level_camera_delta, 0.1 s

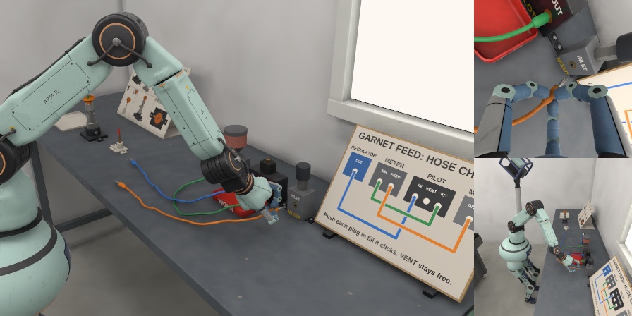R 99 627 1032, 53 73 42, 82 -33 -46, 10, tips 0 -15 132, 9 5 131, -13 7 132. Base. Camera 1533, 0 42 91, 100 0 0

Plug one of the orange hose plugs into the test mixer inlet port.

R503512503498498502490t500508494i500500501m508491492 B500500500
